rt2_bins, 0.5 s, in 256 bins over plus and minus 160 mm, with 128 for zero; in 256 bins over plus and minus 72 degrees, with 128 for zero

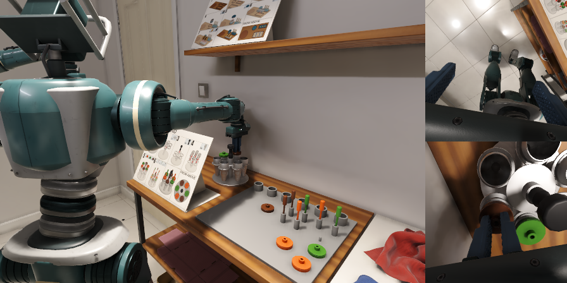R 592 -454 137, 0 0 -100, -72 70 0, 14. L 309 170 389, 0 0 -100, 0 -100 0, 110. Base. Camera -552 -432 511, 96 8 -28, 8 -100 -1

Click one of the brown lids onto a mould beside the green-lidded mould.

0 129 128 120 128 128 128 193 128 128 128 128 128 128 0 128 128 128
